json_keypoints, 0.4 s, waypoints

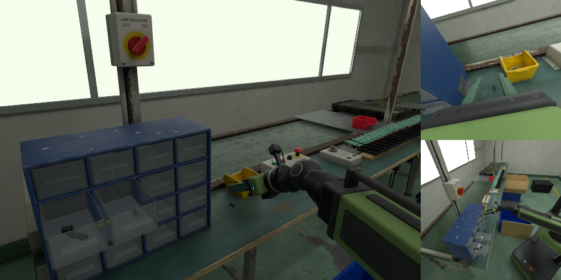R 434 -648 88, 63 -60 -50, -69 -72 0, 43. Camera 401 89 493, 16 -93 -33, -99 -17 0
{"arm": {"points": [358.6, -576.1, 147.1, 455.7, -625.5, 87.7, 411.8, -671.0, 87.4]}}

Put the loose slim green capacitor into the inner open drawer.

{"arm": {"points": [357.2, -575.6, 104.4, 455.6, -625.2, 47.3, 411.8, -671.0, 46.8]}}
